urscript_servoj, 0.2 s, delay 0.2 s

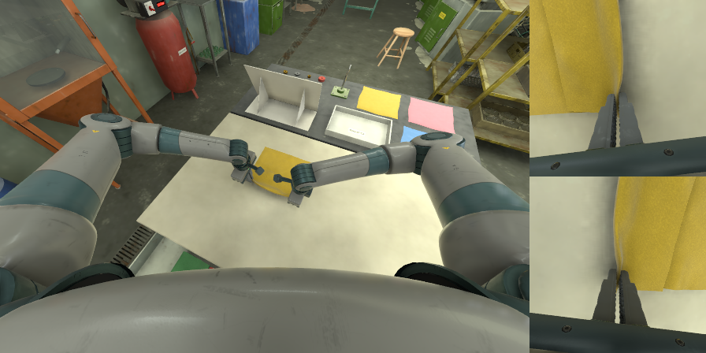R joints 66 32 -108 120 45 -81 33, 458 -142 844, 18 -8 -98, 89 -41 20, 6. L joints 72 26 -109 103 55 -63 -26, 558 70 844, 19 -8 -98, -89 42 -20, 6. Torso joints 851. Base. Head 0 58. Camera 124 0 1562, 53 0 -85, 0 -100 0
servoj([1.1498, 0.5633, -1.8891, 2.0932, 0.7901, -1.4202, 0.5678]) # right
rq_move(243) # right
servoj([1.2551, 0.4469, -1.8984, 1.7941, 0.9629, -1.1066, -0.4566]) # left
rq_move(243) # left
set_torso([0.851])
set_base([0.000, 0.000, 0.0000])
set_head([-0.0016, 1.0113])

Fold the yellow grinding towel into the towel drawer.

servoj([1.2502, 0.6062, -1.8246, 2.1495, 0.9978, -1.4241, 0.4973]) # right
rq_move(246) # right
servoj([1.3537, 0.4467, -1.8579, 1.8298, 1.1565, -1.2017, -0.4930]) # left
rq_move(247) # left
set_base([0.000, 0.000, -0.0002])
